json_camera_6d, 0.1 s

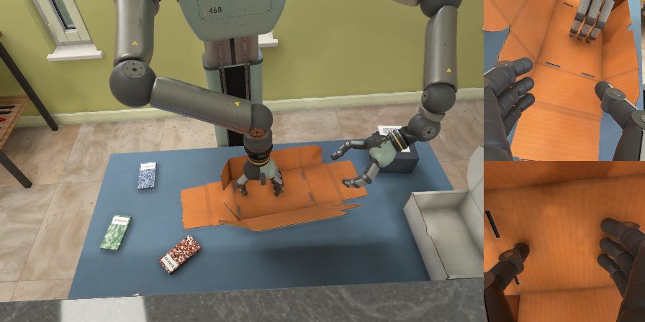R 57 86 1015, 7 63 78, 98 -17 5, 80, tips 0 -50 145, 23 47 147, 0 48 147, -23 47 147. L 293 23 949, -80 48 37, -30 -84 45, 69, tips 0 45 145, 23 -42 146, 0 -42 146, -23 -43 147. Base. Camera 858, -6 -64 -77
{"right": {"position": [0.057, 0.086, 1.015], "rotation": [-0.164, -0.760, 0.629, 0.984, -0.171, 0.050], "gripper": 0.080, "thumb": [0.000, -0.050, 0.145], "index": [0.023, 0.047, 0.147], "middle": [0.000, 0.048, 0.147], "ring": [-0.023, 0.047, 0.147]}, "left": {"position": [0.293, 0.023, 0.949], "rotation": [-0.525, -0.249, -0.814, -0.301, -0.840, 0.452], "gripper": 0.069, "thumb": [0.000, 0.045, 0.145], "index": [0.023, -0.042, 0.146], "middle": [0.000, -0.042, 0.146], "ring": [-0.023, -0.043, 0.147]}, "base": [0.000, 0.000, 0.000]}

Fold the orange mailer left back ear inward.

{"right": {"position": [0.058, 0.087, 1.017], "rotation": [-0.162, -0.764, 0.625, 0.984, -0.169, 0.048], "gripper": 0.079, "thumb": [0.000, -0.048, 0.145], "index": [0.023, 0.047, 0.147], "middle": [0.000, 0.047, 0.147], "ring": [-0.023, 0.050, 0.147]}, "left": {"position": [0.293, 0.028, 0.947], "rotation": [-0.367, -0.075, -0.927, -0.399, -0.888, 0.230], "gripper": 0.070, "thumb": [0.000, 0.045, 0.145], "index": [0.023, -0.043, 0.146], "middle": [0.000, -0.043, 0.146], "ring": [-0.023, -0.042, 0.147]}, "base": [0.000, 0.000, 0.000]}
